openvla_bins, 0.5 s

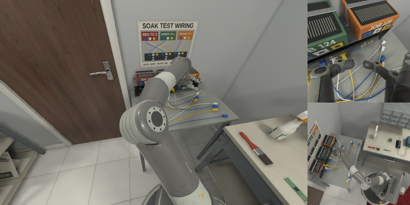R 212 -138 796, 26 18 95, 94 16 -29, 21, tips 0 -23 158, 30 125 157, 0 21 160, -30 125 157. Base. Head 17 41. Camera 559, 1 -74 -67

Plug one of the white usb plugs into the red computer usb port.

205 142 158 127 162 156 34 128 128 128 128 128 128 128 128 128 128 128 128 128 128 128 128 128
